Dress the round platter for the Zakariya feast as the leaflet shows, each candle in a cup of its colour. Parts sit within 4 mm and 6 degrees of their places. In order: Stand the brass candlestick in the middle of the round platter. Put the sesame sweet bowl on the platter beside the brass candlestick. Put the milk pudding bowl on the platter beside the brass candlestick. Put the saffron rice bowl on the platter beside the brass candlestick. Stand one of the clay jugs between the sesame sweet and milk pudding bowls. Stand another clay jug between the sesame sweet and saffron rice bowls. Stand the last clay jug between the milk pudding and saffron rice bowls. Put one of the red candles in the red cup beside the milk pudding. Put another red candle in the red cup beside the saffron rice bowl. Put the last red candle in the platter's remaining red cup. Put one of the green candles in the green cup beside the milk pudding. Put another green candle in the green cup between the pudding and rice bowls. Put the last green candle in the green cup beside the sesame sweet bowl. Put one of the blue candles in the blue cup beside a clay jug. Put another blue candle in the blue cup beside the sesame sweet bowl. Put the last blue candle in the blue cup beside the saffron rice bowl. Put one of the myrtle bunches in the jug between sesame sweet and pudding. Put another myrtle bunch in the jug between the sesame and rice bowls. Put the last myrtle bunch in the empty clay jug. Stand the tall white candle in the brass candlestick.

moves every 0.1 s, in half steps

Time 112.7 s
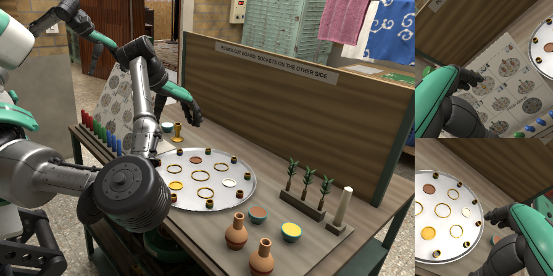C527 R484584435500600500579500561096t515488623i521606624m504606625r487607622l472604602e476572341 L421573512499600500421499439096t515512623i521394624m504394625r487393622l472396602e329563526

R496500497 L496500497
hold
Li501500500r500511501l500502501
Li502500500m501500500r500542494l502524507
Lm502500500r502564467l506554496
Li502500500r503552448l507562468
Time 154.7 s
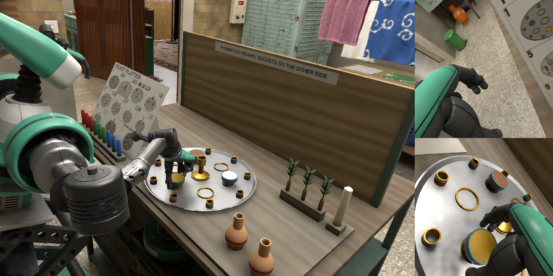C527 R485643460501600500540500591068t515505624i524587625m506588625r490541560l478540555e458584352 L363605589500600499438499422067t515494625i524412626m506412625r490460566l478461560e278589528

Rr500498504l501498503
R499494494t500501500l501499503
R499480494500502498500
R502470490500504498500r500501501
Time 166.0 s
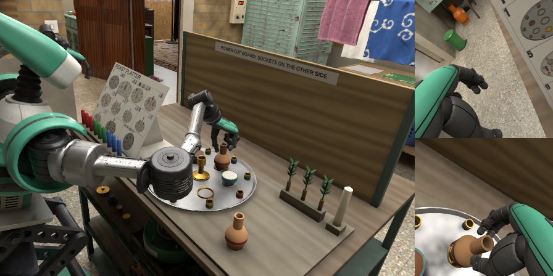C527 R524629493503600501588497548035t515522624i523572625m505573625r490542558l478540552e485596394 L363605589499600499438499422067t515494625i524412626m506412625r490460566l478461560e278589528

Rr500498506l501499506
L505504505498502498500
Rr500500504l501499504 L518506513496502497500m500501500
R498490498l500500502 L538512525491506494500t500494500i500506500m500507500
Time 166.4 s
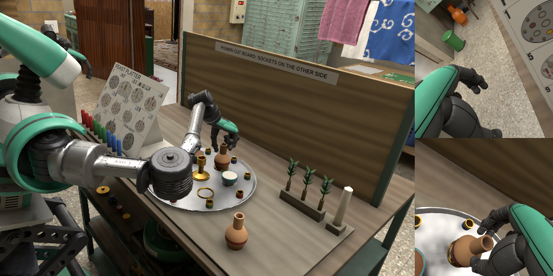C527 R524629493503600501588497548035t515521624i523571625m506572625r490540564l479539558e485596394 L365605590501600497437498422067t515494625i524412626m506412625r490460566l478461560e279589530

R498474498i500501500m500501500r500500502 L557516534488508490500t500489500i500511500m500512500
R497466495r500500501 L572518541484510485500t500489500i500511500m500512500
R494466487 L580520540481514483500t500490500i500510500m500505500
R494470466 L582522532477516482500t500497500m500505500
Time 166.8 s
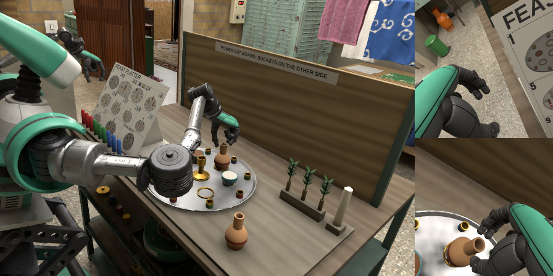C527 R523623492503600501588497548036t515521624i523572625m506573625r490540566l478539559e485594394 L381608598509598484431495428044t515483625i524424626m506424625r490460566l478461560e291593545

R492474442 L579520524477516480500t500497500
R491476419500498502500 L574520517477516480500t500499500i500502500m500502500
R488474405 L569518510477516480500t500491498i500505499m500504499r500500498l501500498
R487474398500498502500 L568518503477514480500t500499500i500499500m501500500r500499500l501500500
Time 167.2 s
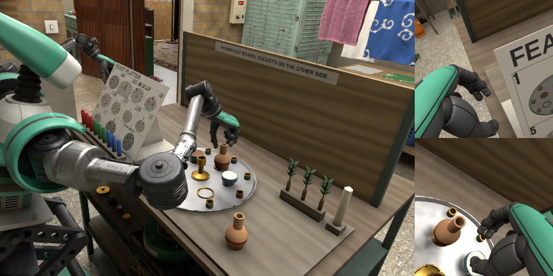C527 R522617476503600501587497549036t515521624i523572625m506573625r490540566l478539559e481594380 L398612602519591464422493438036t515479624i524429625m506427625r490460566l478461560e305600555

R487474396 L569518500477514480500i500499500r500500501
R487474396499498504500 L572520494477516478500r500500501
R487476396 L575520488477516478500t500501500i500499500
R487476396500498502500 L582522485477514480500e595526524
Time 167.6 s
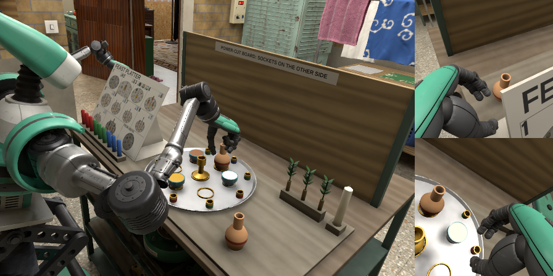C527 R519611454502600501587498550036t515521624i523572625m506573625r490540566l478539559e471595363 L415616601527580446414495449037t515479625i524428625m507427625r490460566l479461560e319606560

R487474396500498502500 L588522482477514482500
R487474396 L587522480481512483500
R487474396498498502500 L580524481484510485500
R488476403 L557524485490506490500
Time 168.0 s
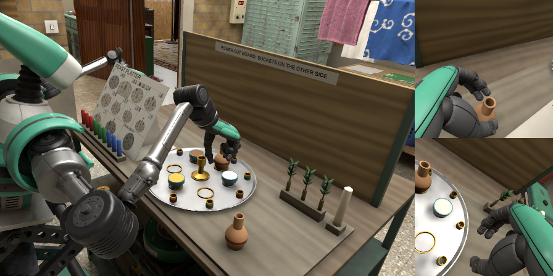C527 R517605432501600501586499551036t515521624i523572625m506573625r490540566l478539559e458597350 L434620597530567432409498458037t515479624i524427625m507427625r490460566l479461560e336611563

R488480413500498502500 L535522488495504495500
R489488431e486510489 L513516492
R492496452500500502500 L503506496498500498500
R496500473 L496502497
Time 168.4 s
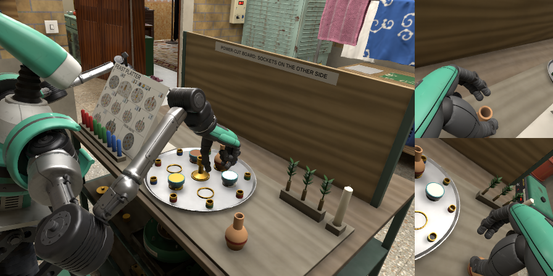C527 R515602418500600501586499551036t515521624i523572625m506573625r490540566l478539559e450600344 L439623596530564429408500460037t515479624i524427625m507427625r490460566l479461560e341613562

hold
hold
hold
hold
hold
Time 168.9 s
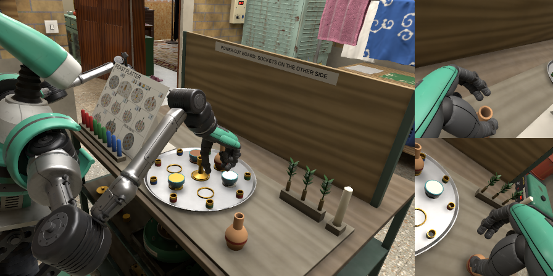C527 R515602416500600500586500551036t515521624i523572625m506573625r490540566l478539559e449600344 L439623595530564429408500460037t515479624i524427625m507427625r490460566l479461560e341613562

L497508495
L497518495t500497500i500503500m500503500
L497526495t500495500i500505500m500505500
L497530495t500495500i500505500
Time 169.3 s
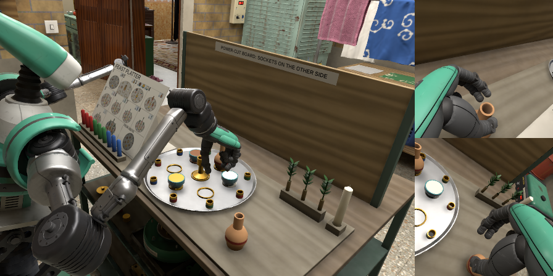C527 R515602417500600500586500551036t515521624i523572625m506573625r490540566l478539559e449600344 L439627595530564429408500460030t515476624i524431625m507430625r490460566l479461560e340614562

L497528495t500496500i500505500m500505500
L497520495t500496500i500505500m500505500
L496512497t500496500i500505500m500505500
L496504497502498500500t500496500i500505500m500505500
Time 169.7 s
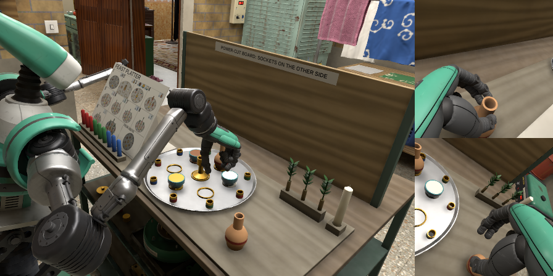C527 R515602417500600500586500551036t515521624i523572625m506573625r490540566l478539559e449600344 L439631595531564429408500460021t515472624i524436626m507436625r490460566l479461560e340616562

Lt500501500i500501500m500505500
L497500495500500500500t500493498i499504499m499503499l500500499
Lt502479493i498510497m499509496r500500497l500500498
Lt503466486i498516494m499514493l500500497
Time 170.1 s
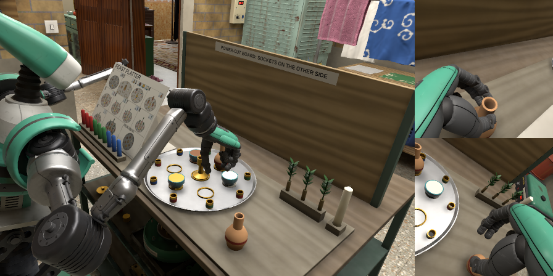C527 R515602417500600500586500551036t515521624i523572625m506573625r490540566l478539559e449600344 L439631595530564429408499460018t515471624i523438625m506438625r490460566l479461559e340616562

Lt504465484i498517493m499515492r500500497
Lt504465485i497517493m499517492r500500497l501500497
L496498497t503466485r500500497
L496486497500498500500r500500497l501499498
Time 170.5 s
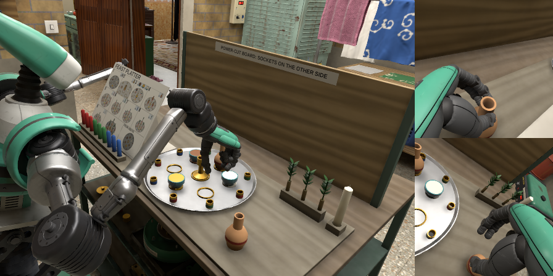C527 R515602417500600500586500551036t515521624i523572625m506573625r490540566l478539559e449600344 L439631595530564429408499460016t516469624i523439625m506438625r490460562l479460556e340616562

L497468495r500500497l500500498
L497442495502496500500
L497424493502492500500r500499497l500500498e521466506
L502410486502490500500
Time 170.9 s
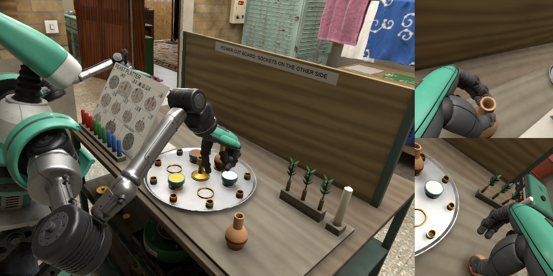C527 R515602417500600500586500551036t515521624i523572625m506573625r490540566l478539559e449600344 L440617595533565431410499456016t516469624i523439625m506438625r490460558l479460553e339612563

L509406481504488501500
L516412474504488503500r499499499l500499499
L521420469502488502500
L529430460502486500500
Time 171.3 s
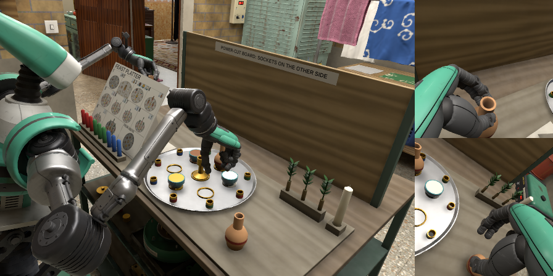C527 R515603417500600500586500551036t515521624i523572625m506573625r490540566l478539559e449600344 L445599590538567436415499448016t516469624i523439625m506438625r490459557l478459552e340605563

L534438455504486501500r500499499l500499499
R496500497 L541450448504488501500e538474500
L546462443504488501500
L553468438502488500500
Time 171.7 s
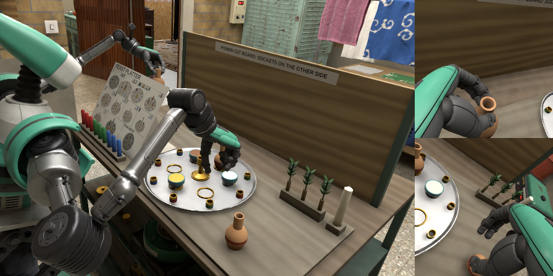C527 R515603417500600500586500551036t515521624i523572625m506573625r490540566l478539559e449600344 L453590581542569441419499441016t516469624i523439625m506438625r490458556l478458551e343599564

L558470433502488502500
L556476432502490502500
L549482439502492500500
L534490453t502466485r500499500
